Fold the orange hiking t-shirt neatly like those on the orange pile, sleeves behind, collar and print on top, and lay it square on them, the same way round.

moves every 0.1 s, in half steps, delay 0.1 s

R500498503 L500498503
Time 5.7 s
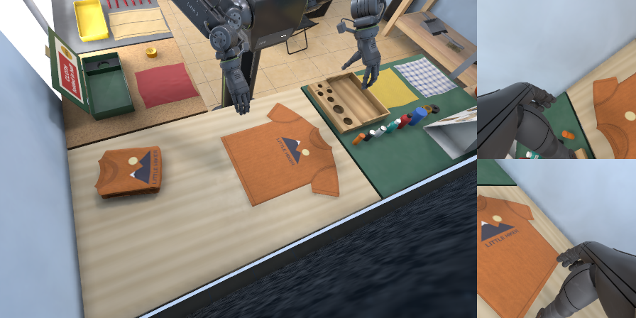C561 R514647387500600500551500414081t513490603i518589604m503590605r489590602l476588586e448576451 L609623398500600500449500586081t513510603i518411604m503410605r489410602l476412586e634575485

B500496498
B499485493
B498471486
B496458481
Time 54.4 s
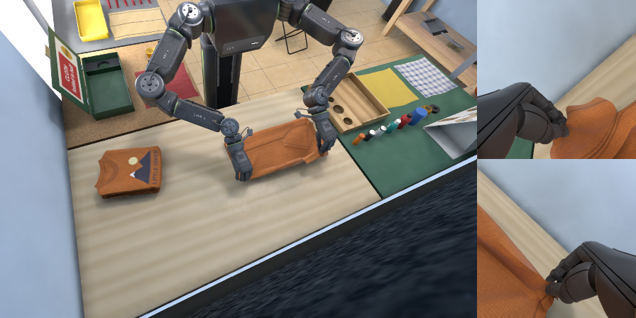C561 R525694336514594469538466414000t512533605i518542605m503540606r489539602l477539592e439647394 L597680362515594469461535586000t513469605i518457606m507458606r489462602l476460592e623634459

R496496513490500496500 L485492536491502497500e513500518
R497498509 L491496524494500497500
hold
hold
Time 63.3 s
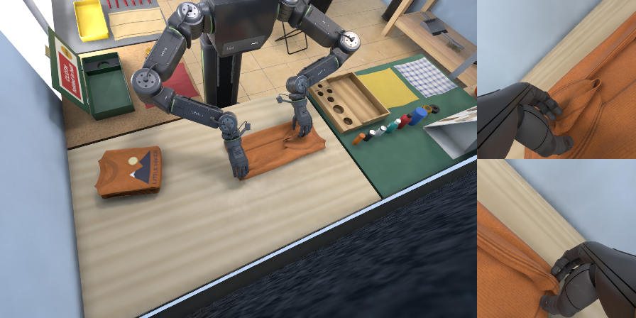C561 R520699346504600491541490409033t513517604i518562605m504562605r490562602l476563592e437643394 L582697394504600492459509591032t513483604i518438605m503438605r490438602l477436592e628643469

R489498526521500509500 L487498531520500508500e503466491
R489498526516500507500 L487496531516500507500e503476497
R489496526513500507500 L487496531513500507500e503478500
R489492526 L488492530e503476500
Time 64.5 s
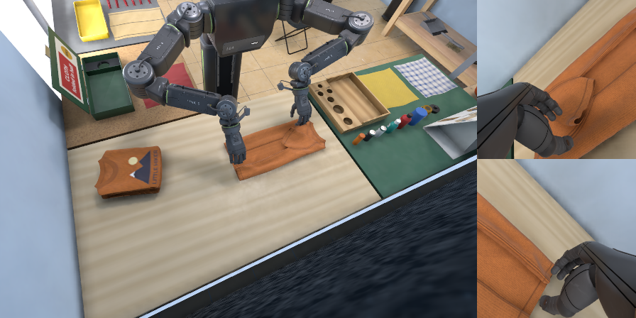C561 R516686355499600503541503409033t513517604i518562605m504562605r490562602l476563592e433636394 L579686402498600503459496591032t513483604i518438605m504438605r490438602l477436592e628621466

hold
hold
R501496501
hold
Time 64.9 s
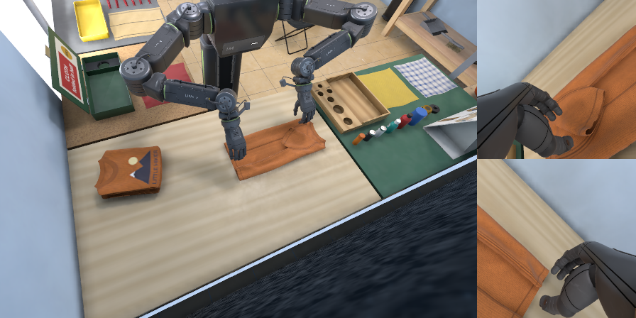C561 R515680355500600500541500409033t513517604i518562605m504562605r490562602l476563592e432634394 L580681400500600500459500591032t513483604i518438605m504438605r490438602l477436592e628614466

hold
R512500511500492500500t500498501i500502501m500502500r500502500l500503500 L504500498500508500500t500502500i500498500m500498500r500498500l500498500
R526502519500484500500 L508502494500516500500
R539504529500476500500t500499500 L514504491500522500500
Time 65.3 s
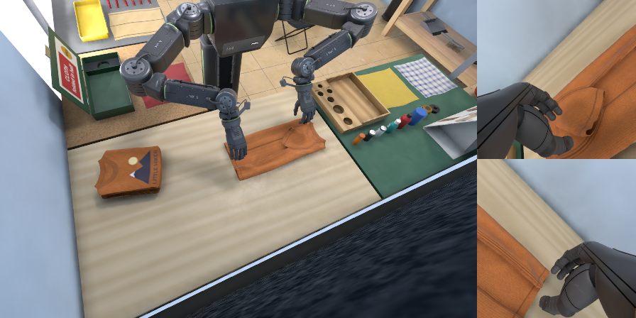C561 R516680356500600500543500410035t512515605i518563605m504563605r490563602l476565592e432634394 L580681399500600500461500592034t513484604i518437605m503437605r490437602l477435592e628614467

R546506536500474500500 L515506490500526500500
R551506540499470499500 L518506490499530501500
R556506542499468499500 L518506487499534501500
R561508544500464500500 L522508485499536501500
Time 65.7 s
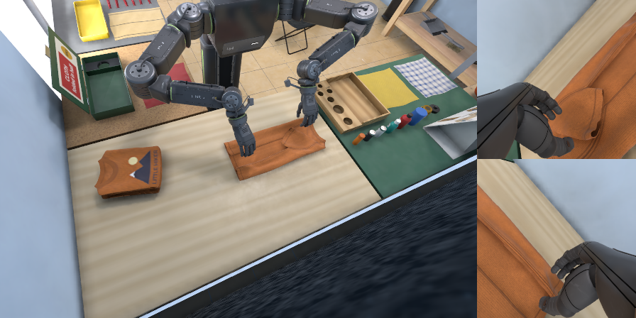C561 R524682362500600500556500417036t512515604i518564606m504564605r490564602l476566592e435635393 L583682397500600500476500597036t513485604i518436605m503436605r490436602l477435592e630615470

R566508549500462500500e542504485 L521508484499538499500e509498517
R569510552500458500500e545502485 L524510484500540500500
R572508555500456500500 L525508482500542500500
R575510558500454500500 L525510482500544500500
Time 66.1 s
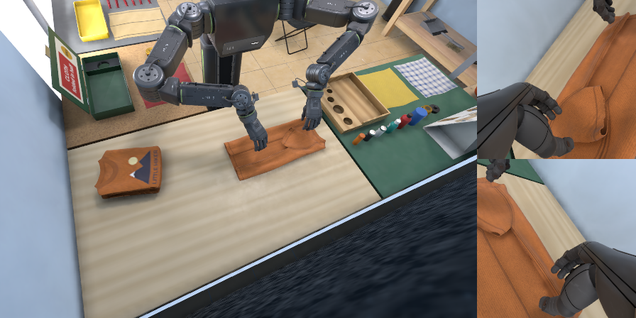C561 R536683370500600499574500432036t512515604i518564606m504564605r490564602l476566592e442636390 L586684394500600501498499600036t513485604i518436605m503436605r490436602l477434592e631616473

R578510557501454499500 L526508481499546501500
R581510560501452499500 L528510479497548500500
R581510560501452499500 L528508477497548500500
R582510562499452499500e573502490 L526510478497548500500
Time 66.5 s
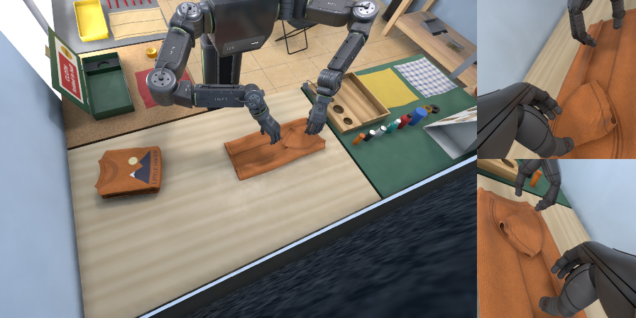C561 R549685379500600500589500455036t512515604i518564606m504564605r490564602l476566592e451637388 L591685391500600501525500597036t513485604i518436605m503436605r490436602l477434592e632615474

R581510560499452499500e576502492 L526510478499548499500
R581510560500452500500 L528510479499548499500
R581508560501452499500 L525508480499550499500
R578510557501454499500 L524510481500548500500
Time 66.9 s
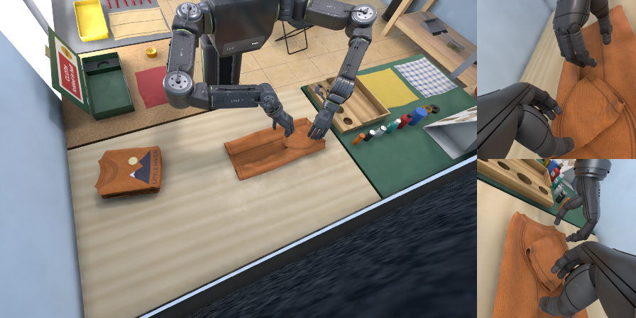C561 R563687389499600500598500482036t512515604i518564606m504564605r490564602l476566592e464638387 L596687387500600500551500586036t513485604i518436605m503436605r490436602l477434592e632619473

R575510558500456497500 L524510481500546500500
R571510553499458499500 L522510482500544500500
R569508552499458499500 L521508484499542501500
R565508548500460500500 L518508484497540500500e478526462
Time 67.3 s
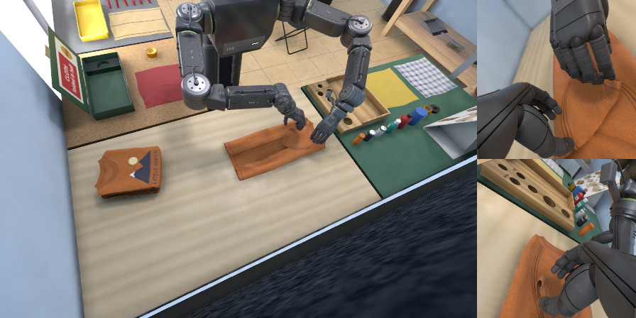C561 R576689398500600500600500508036t512515604i518564606m504564605r490564602l476566592e477640388 L600689383500600501572500570036t513485604i518436605m503436605r490436602l477434592e630627469

R561506547500464500500 L518506484497538500500
R555506544501466499500 L515506484499534499500
R551504540500470497500 L515506487500532500500
R545504534500472497500 L512506490500528500500
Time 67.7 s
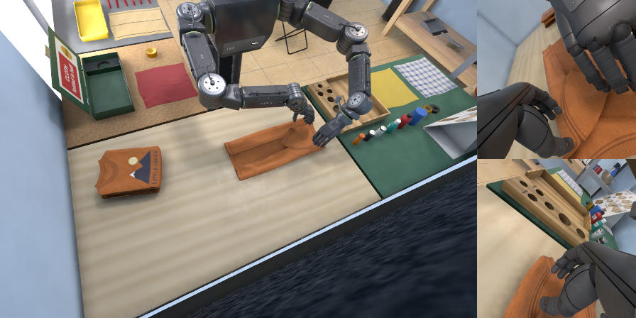C561 R587690406500600500596500529036t512515604i518564606m504564605r490564602l476566592e490641391 L604691380500600500585501553036t513485604i518436605m503436605r490436602l477434592e627631464

R538504530499476499500 L511504491500524500500
R523504522 L506502494500516497500
hold
R500498503500498500500
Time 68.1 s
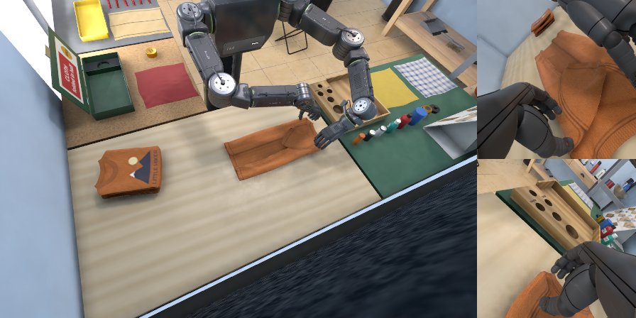C561 R593691410500600500591500541036t512515604i518564606m504564605r490564602l476566592e498643395 L606692379499600500591500541036t513485604i518436605m503436605r490436602l477434592e623634458

hold
hold
hold
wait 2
R494498500 L496498502
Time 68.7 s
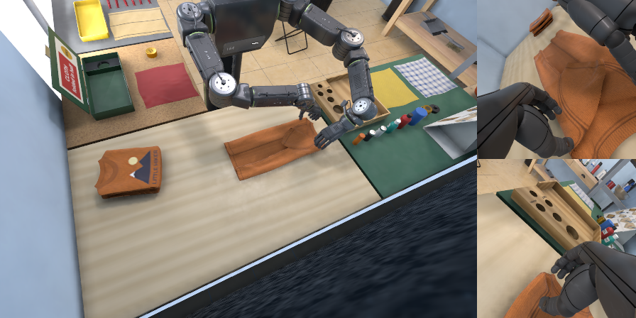C561 R593691410500600500591500541036t512515604i518564606m504564605r490564602l476566592e499643395 L606692378500600500591500541036t513485604i518436605m503436605r490436602l477434592e622633458

hold
L496498502
R497500500
hold
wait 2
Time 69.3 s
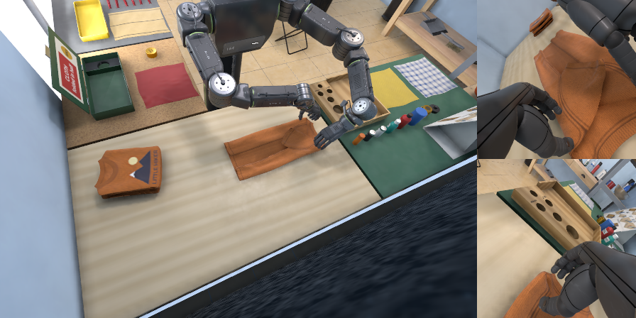C561 R593691410500600500591500541036t512515604i518564606m504564605r490564602l476566592e498643395 L606692378500600500591500541036t513485604i518436605m503436605r490436602l477434592e622633458

R497504500 L496504502
R497510500 L496510502
R497518500e501502501 L494516503
R496522499e503508503 L494520503
R496524499e500510503 L494524503
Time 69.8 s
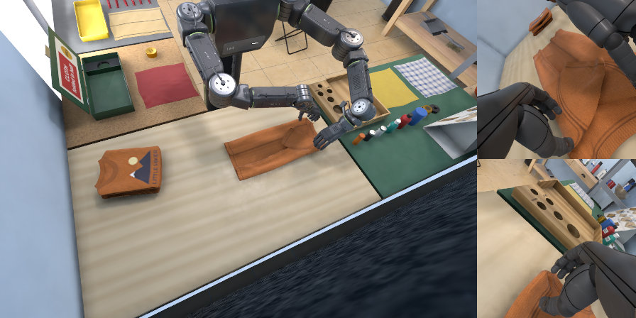C561 R593693410500600500591500541036t512515604i518564606m504564605r490564602l476566592e498644395 L605693378500600500591500541036t513485604i518436605m503436605r490436602l477434592e622634458

R496524499 L494524503
R496522499 L494522503
R496520499 L494518503
R497512500
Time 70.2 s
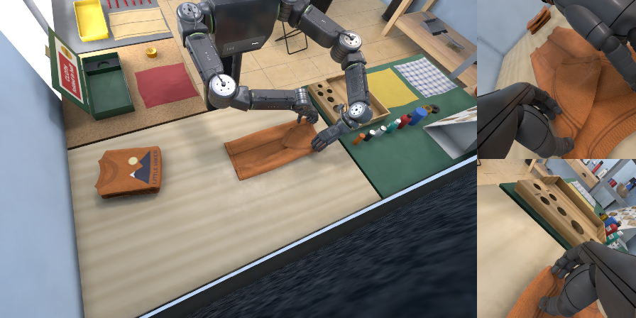C561 R592697410500600500591500541036t512515604i518564606m504564605r490564602l476566592e498646396 L605697379500600500591500541036t513485604i518436605m503436605r490436602l477434592e622636458

hold
hold
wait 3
R497500500 L499502501
R497502500 L497504500
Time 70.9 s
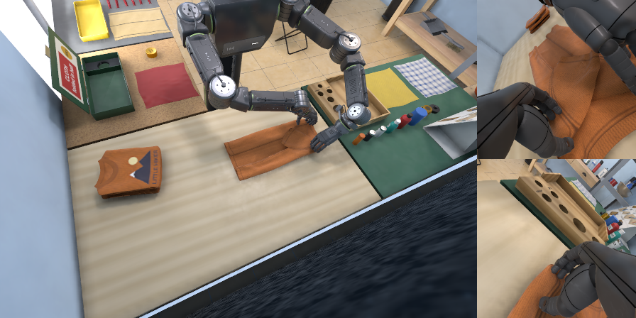C561 R592699409500600500591500541036t512515604i518564606m504564605r490564602l476566592e498647396 L605699379500600500591500541036t513485604i518436605m503436605r490436602l477434592e622637458

R497504500 L497506500
R499504501 L496504502
R497506503 L497504503
R497506503 L497506503
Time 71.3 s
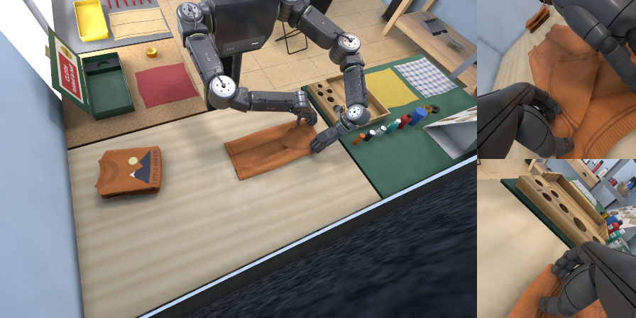C561 R592700409500600500591500541036t512515604i518564606m504564605r490564602l476566592e498647396 L605700379500600500591500541036t513485604i518436605m503436605r490436602l477434592e621638457

R497506503i500500499 L499506501
R497506500 L499506501
L499506501500500500500
hold
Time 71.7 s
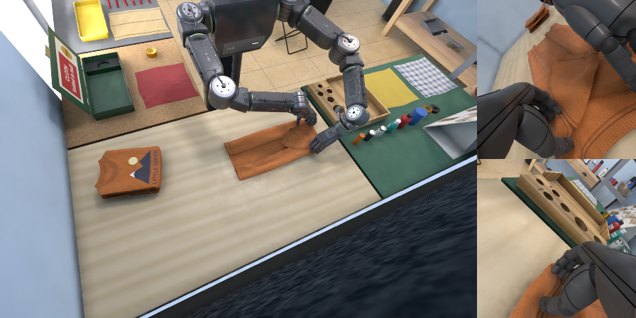C561 R592701410500600500591500541035t513515604i518563605m504564605r490564602l476566592e498648396 L604701379500600500591500541036t513485604i518437605m503437605r490436602l477434592e621639457

hold
R499504501 Lm500499501
Ri500502501 Lr499500501
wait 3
Rt500503500i500497500m500496500r500496500l501496500 Lt500496500i500503500m500503501r500505500l500503500
Rt500505500i500496500m500495500r500495500l501495500 Lt500495500i500505500m500504500r501506500l500505500
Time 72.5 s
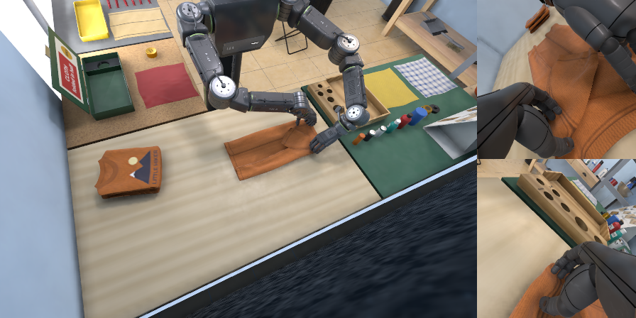C561 R592701410500600500591500541035t512515604i518562605m504564605r490564602l476566592e498648396 L604701379500600499591501541035t513485604i518437605m503437605r489436603l477434592e621639457

Ri500496500m500495500l500495500 Lt500495500m500505500r501506500
Rt500504500i500496500m500495500r500495500l500495500 Lt500496500i500505500m500505500r500506500l500505500
Rt500504500i500495500m500495500r500495500l500495500 Lt500496500i500505500m500505500r500506500l500505500
Rt500504500m500495500l500495500 Lt500496500i500505500m500505500r500506499l500505500
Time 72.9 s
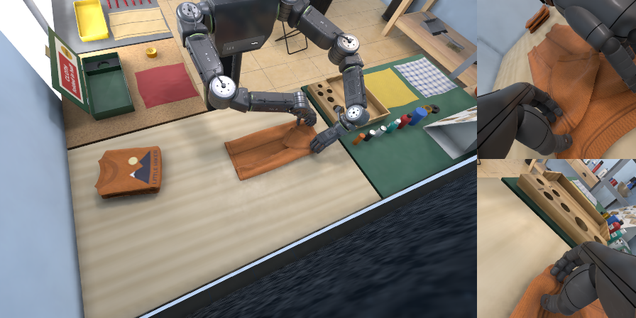C561 R592701410500600500591500541028t512519604i518559605m504558605r490559602l477560592e498648396 L604701379500600499591501541026t513480605i518441605m504441605r490443603l476440592e621639457

R499506499t500505500i500495500m500495500r500495500l500495500 Lt500495500i500505500m500505500r500506499l500505500
Rt500505500i500495500m500494500r500496500l500495500 Li500505500m500504500r500506500l501506500
R497504500t500506500i500495500m500494500r500495500l500495500 L500506503t500495500i500505500m500504500l501506500
R497504500t500506500i500495500m500494500r500495500l500495500 Lt500495500i500505500m500504500r500505500l500506500
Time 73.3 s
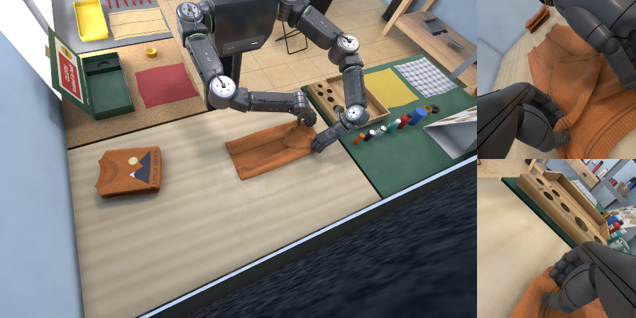C561 R592701410500600500591500541020t512522605i518555605m504553606r490553602l477554592e499648396 L604701379500600499591501541016t513475605i518446605m504446605r490451602l477447592e621639457

Rt501507500i500494500m500494500r500495500l500495500 Lt500495500i500506500m500504500r500506500l500505500
Rt501508499i500494499m500493499r500495500l500495500 Lt500494500i500506500m500504501r500506500l500506500
Rt501508499i500493499m500493499r500495500l500495500 Lt500494499i500507499m500505500r500506500l500506500
Rt500504499i500494500m500493499r500495500l500494500 Lt500493499i500502499m500505500r500505500l500506500
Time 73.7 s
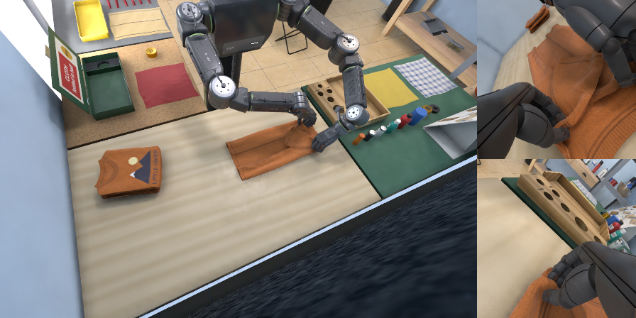C561 R592701410500600500591500541010t512525605i518550606m503546606r490547602l476547592e498648396 L604701379500600499591501541008t513471605i518451606m504450605r489457603l477454592e621639457

Ri500494500m500493499r500495500l501494500 L503506503t499493499m500506499
Ri500493499r500495500 Lm500504500
Ri500492498r500496500 Lt500495498i500504499m500502499r500498499l501499500
R497504500t501508498i500496498 Lt502482492i499511496m500506497
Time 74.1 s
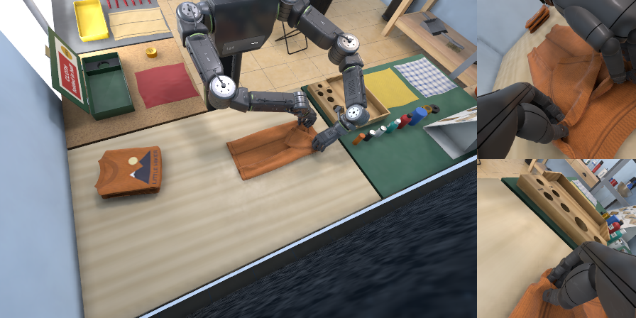C561 R592701410500600500591500541006t512525605i518545606m503542607r490541602l477541592e499648396 L604701379500600499591501541003t513468605i518451606m503453606r489462603l476459592e621639457

Rt503521493i499490496m501493496 Lt504470485i499517493m501509495r500498500l500499500
Rt504533486i498484493m501490494 Lt505466481i498520491m501511495
Rt506538481i498483491m501488493 L500504503
R497504500 Lt505469482i495517492
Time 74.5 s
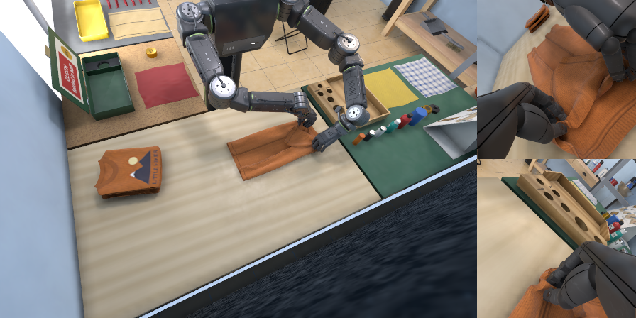C561 R592701410500600500591500541002t512526605i518540605m504541606r490538602l477540592e499648396 L604701379500600500591500541000t512464604i521455605m504453605r489460602l477458592e621639457

Ri498483491
L499506501
hold
hold
hold
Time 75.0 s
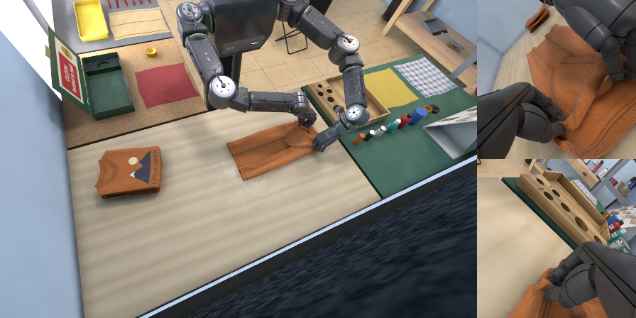C561 R592701410500600500591500541002t512528605i518542605m504542607r490539602l477540592e498648396 L604701379500600500591500541000t511464604i518454605m504454605r489460602l477458592e621639457

hold
L499504501
hold
hold
L499506501
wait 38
R497500500501502499500 L497500500
R494494497 L494494500
R491488497 L493488499501500499500
R489482497501500496500 L490482499
R487478496 L489478497501500499500
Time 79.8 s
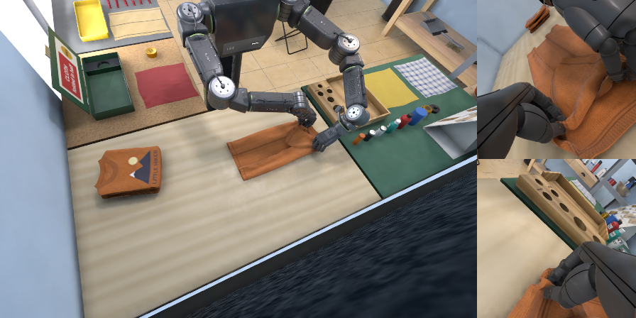C561 R592700409501600500591499541001t512528605i518542605m504542607r490539602l477540592e497648396 L604700378500600500591500541000t511464604i518454605m504454606r489460602l477458592e621638457

R487474496503500494500m501486492 L487474499501500499500
R487472496 L487472496503500497500
R487474496504500496500i498481490 L487472496
R487474496t505535481 L487474496500500497500
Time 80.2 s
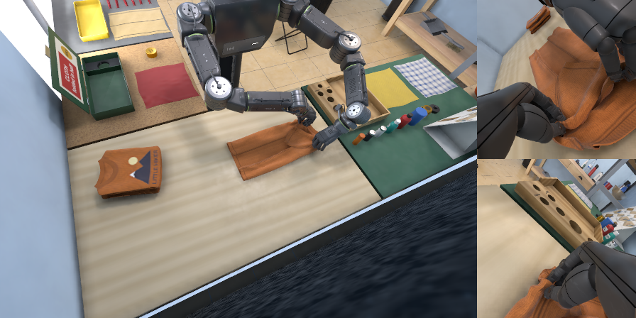C561 R590696408503600501591496541001t512529605i518542606m502542607r490538602l477540592e495647394 L603696378501600501591499541000t511464604i518454605m504454606r489460602l477458592e621636457

R487476496501500496500 L489476497500500497500
R489478497501500496500t505535482m503487493 L490480499
R490482499 L493482499
Ri498480490 L493488499
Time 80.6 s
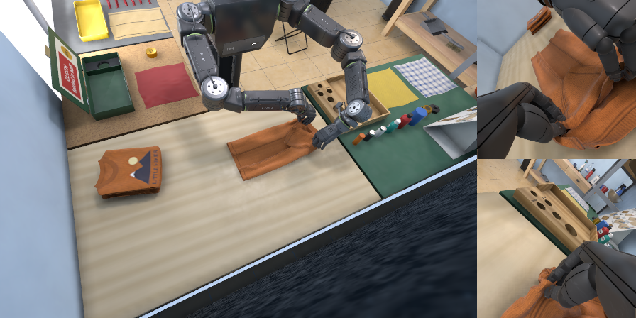C561 R589692408506600503591494541000t512529604i517543606m502541607r490538602l477540592e492646393 L601692377503600501591497541000t511464604i518454605m504454606r489460602l477458592e621634456

hold
hold
hold
Rt505533482
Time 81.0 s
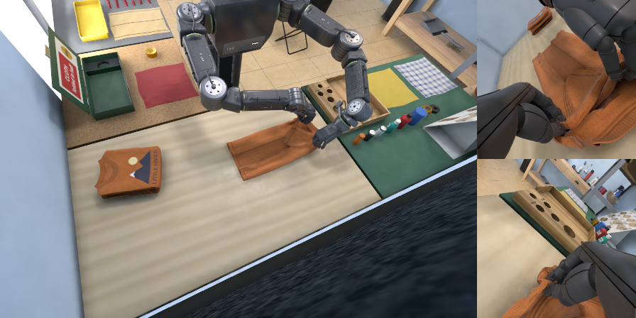C561 R588691407506600503591493541000t512532604i518543606m502541607r490538602l477540592e491646392 L601691377503600502591497541000t511464604i518454605m504454606r489460602l477458592e621633456

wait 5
R494490500500500497500 L494488500500500497500
R487482499501500493500 L490480499501500496500
R483474498503500491500 L484474496503500494500
R479474496504500490500 L480474495503500494500
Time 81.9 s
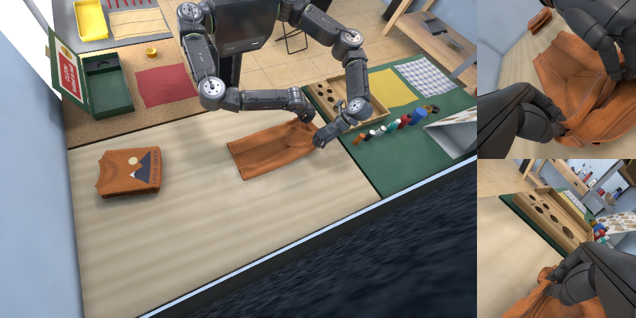C561 R587689407508600503591491541000t512532604i518543606m502541607r490538602l477540592e490645392 L600689376504600502591496541000t511464604i518454605m504454606r489460602l477458592e621633456

R477474495504500490500 L479472491
R473474494505500489500 L477472489501500496500e485480483
R472472492505500489500 L474472489503500494500e483478481
R469472492507500487500e456500491 L471470487503500494500e481476476
